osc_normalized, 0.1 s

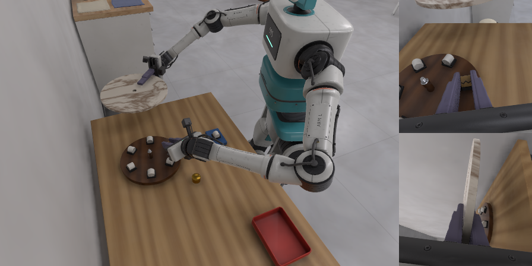R 661 -53 133, 34 94 1, 0 1 -100, 10. L 531 219 46, 51 -64 -57, -78 -62 0, 21. Base. Camera 423 869 746, -1 -71 -71, -100 2 0

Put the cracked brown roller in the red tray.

[0.000, 0.000, 0.000, 0.000, 0.000, 0.000, 0.92, 0.000, 0.000, 0.000, 0.000, 0.000, 0.000, 1.00, 0.000, 0.000, 0.000]
